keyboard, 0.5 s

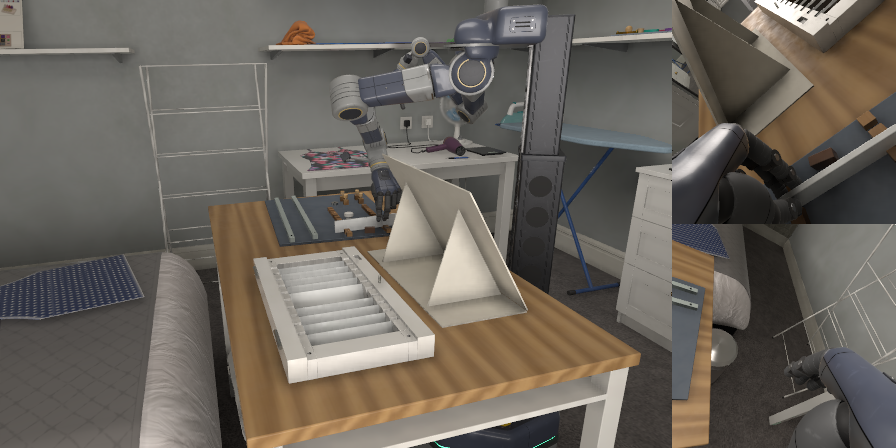R 190 163 1903, 0 100 0, -96 0 29, 96, tips 15 -12 123, 21 106 124, 4 106 125, -13 107 122, -28 104 102. L 126 441 1412, 0 100 0, -22 0 98, 3, tips 15 -37 126, 25 -54 127, 6 -55 126, -10 -40 66, -21 -39 60. Base. Camera 490, -1 31 95, 100 2 0

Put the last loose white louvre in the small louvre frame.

L> a25 r65 s33 k1 q15 j4 x3 thumb 2 -12 -4 index -2 5 -2 middle 0 5 -2 ring 0 0 -5 little 1 0 -4
